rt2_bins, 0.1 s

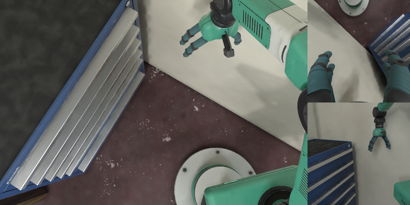R 554 67 213, 0 0 -100, 0 100 0, 126, tips 18 -74 147, 18 74 147, -18 74 147, -18 -74 147. Camera 298 293 964, 17 -4 -99, -24 -97 0

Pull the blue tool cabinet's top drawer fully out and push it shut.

0 128 128 122 128 128 128 0 128 128 128 128 128 128 128 128 128 128 128 128
